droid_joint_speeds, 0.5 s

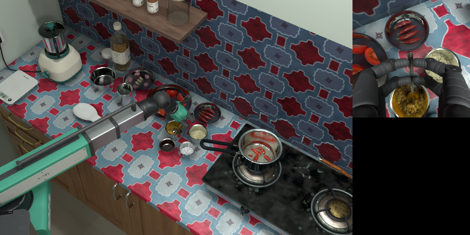R joints 63 100 100 -3 -57 95, 409 -730 863, 21 -50 -84, -92 -38 0, 3, tips 19 -10 131, 18 9 132, -18 9 130, -18 -8 131. Torso joints 740. Camera -875 -470 2481, 62 -10 -78, -16 -99 0

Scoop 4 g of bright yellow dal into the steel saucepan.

[0.00, 0.000, 0.000, 0.00, 0.00, 0.00, 1.00, 0.000, 0.000, 0.000, 0.000, 0.000, 0.000, 0.000, 0.000, 0.000, 0.000, 0.000, 0.000, 0.000]
